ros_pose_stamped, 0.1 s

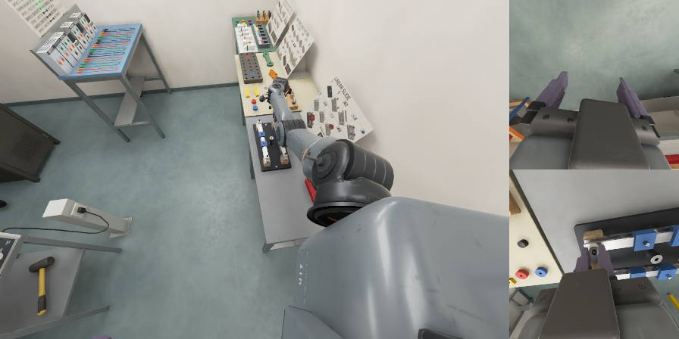R 220 -850 945, 0 -1 -100, -38 92 0, 18. L 579 275 968, 0 0 -100, 0 -100 0, 94. Base. Head -77 60. Camera 175 -65 1673, 11 -49 -87, -98 -22 0
right_pose: {position: {x: 0.2204, y: -0.8499, z: 0.9453}, orientation: {x: 0.196, y: -0.981, z: 0.003, w: 0.003}}
right_gripper: {position: 0.0179}
left_pose: {position: {x: 0.5795, y: 0.2748, z: 0.9683}, orientation: {x: 1.000, y: 0.000, z: 0.000, w: 0.000}}
left_gripper: {position: 0.0940}
base: {forward: 0.0000, left: 0.0000, turn_left: 0.000}
head: {pan: -1.350, tilt: 1.050}

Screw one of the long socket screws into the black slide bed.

right_pose: {position: {x: 0.2203, y: -0.8499, z: 0.9443}, orientation: {x: 0.435, y: -0.900, z: 0.004, w: -0.002}}
left_pose: {position: {x: 0.5792, y: 0.2750, z: 0.9687}, orientation: {x: 1.000, y: 0.000, z: 0.000, w: 0.000}}
head: {pan: -1.349, tilt: 1.051}
